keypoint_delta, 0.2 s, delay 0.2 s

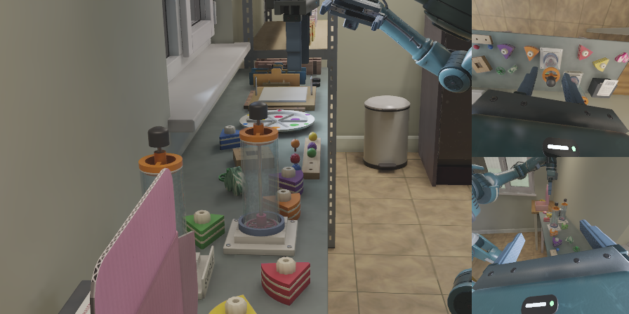R 248 179 1489, -32 7 -94, -91 -30 29, 110. L 89 179 993, 0 100 0, -29 0 -96, 48. Camera 483, -1 32 95, 100 4 0

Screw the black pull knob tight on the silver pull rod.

R500500500 L526503499507500499495500502
